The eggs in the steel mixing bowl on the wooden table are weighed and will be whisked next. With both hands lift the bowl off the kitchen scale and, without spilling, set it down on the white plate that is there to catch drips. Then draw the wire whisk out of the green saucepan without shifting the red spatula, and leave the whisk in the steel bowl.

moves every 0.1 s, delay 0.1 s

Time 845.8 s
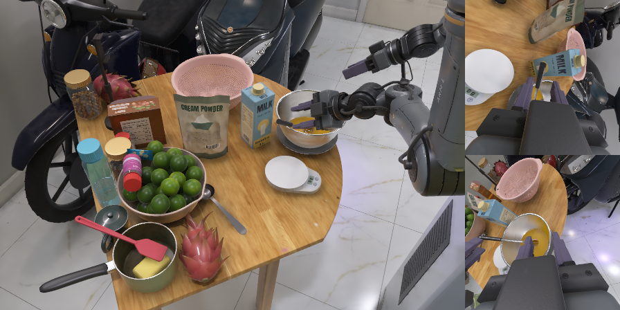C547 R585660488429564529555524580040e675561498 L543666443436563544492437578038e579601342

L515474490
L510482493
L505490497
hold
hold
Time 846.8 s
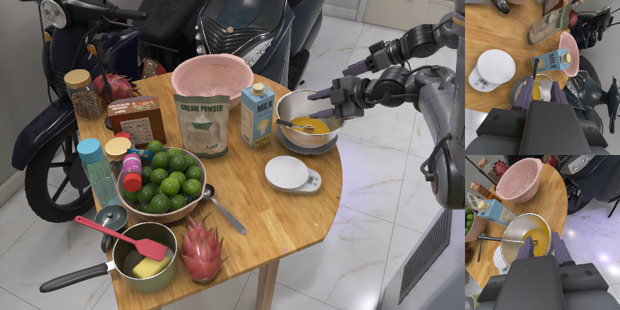C547 R585660488429564529555524580040e675561498 L550653438436563544493437578038e584599336

hold
hold
hold
hold
hold
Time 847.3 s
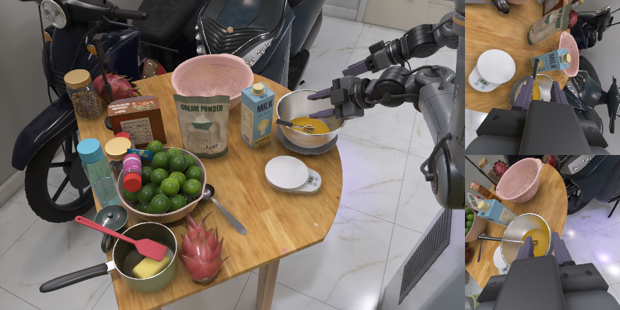C547 R585660488429564529555524580040e675561498 L550653438436563544493437578038e584599336

hold
hold
hold
hold
hold
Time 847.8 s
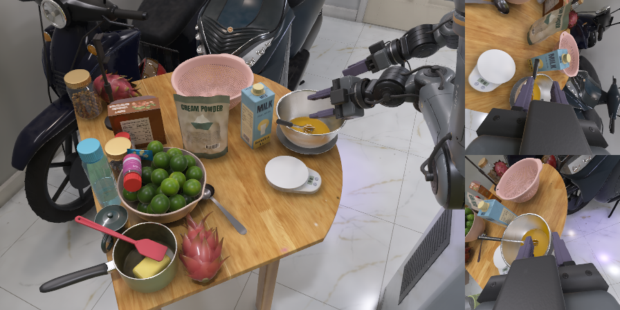C547 R585660488429564529555524580040e675561498 L550653438436563544493437578038e584599336

hold
hold
hold
hold
hold
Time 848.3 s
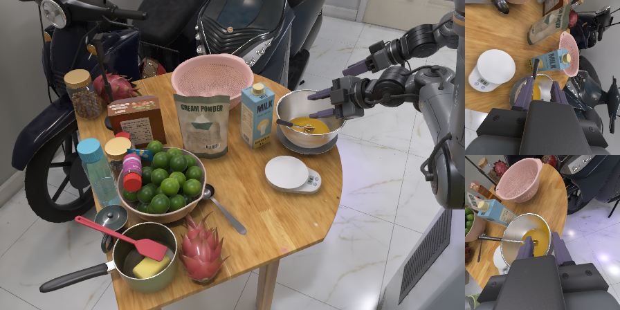C547 R585660488429564529555524580040e675561498 L550653438436563544493437578038e584599336

done
